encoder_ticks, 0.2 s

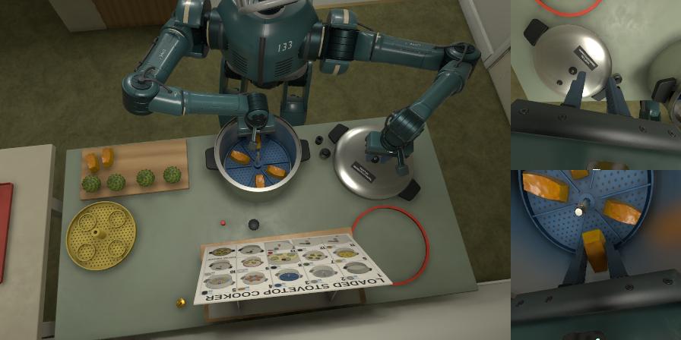R joints 107 12 -105 121 -80 72 91, 289 5 900, 0 -1 -100, 24 -97 0, 29. L joints 138 77 -120 116 -73 100 -142, 359 361 1020, 0 -1 -100, 1 -100 1, 32. Torso joints 335. Base. Camera 777 60 1962, -34 -4 -94, -13 99 1
3268,2188,856,3424,1133,2873,3082,29,3613,2925,683,3370,1212,3190,437,32,335,0,0,2048

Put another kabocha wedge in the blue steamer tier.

3268,2187,855,3424,1132,2872,3083,20,3613,2925,683,3370,1212,3190,437,32,335,0,0,2048
